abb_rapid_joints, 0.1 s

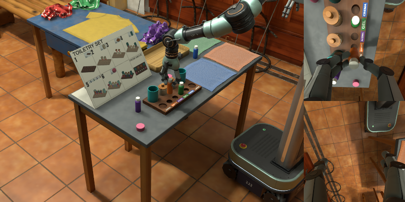R joints -38 79 125 59 -66 -52, 293 -398 205, 0 0 -100, 0 100 0, 126, tips 0 -75 146, 12 74 147, -12 74 147. L joints -21 66 72 74 -63 -13, 309 644 136, 0 0 -100, -100 -9 0, 20, tips 0 19 145, 12 -18 146, -12 -17 146. Torso joints 862. Base. Camera -703 1699 1117, 59 -54 -60, -67 -74 1
T_ROB_R: MoveAbsJ [-37.5,78.6,125.0,58.5,-65.9,-52.0], vmax, fine, tool0;
T_ROB_R: g_MoveTo 126.1;
T_ROB_R: Set_thumb [0.0,-74.9,145.6];
T_ROB_R: Set_index [11.5,73.6,146.7];
T_ROB_R: Set_middle [-11.5,73.6,146.7];
T_ROB_L: MoveAbsJ [-20.6,66.3,72.4,73.8,-63.4,-13.0], vmax, fine, tool0;
T_ROB_L: g_MoveTo 20.0;
T_ROB_L: Set_thumb [0.0,19.5,145.2];
T_ROB_L: Set_index [11.5,-17.7,146.4];
T_ROB_L: Set_middle [-11.5,-17.5,146.5];
Set_torso [862.0];
Set_base [0.0,0.0,0.0];

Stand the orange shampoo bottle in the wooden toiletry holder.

T_ROB_L: MoveAbsJ [-16.2,61.3,68.3,68.9,-64.6,-15.9], vmax, fine, tool0;
T_ROB_L: g_MoveTo 4.6;
T_ROB_L: Set_thumb [0.0,13.3,143.1];
T_ROB_L: Set_index [11.5,-11.1,144.1];
T_ROB_L: Set_middle [-11.5,-12.5,144.6];
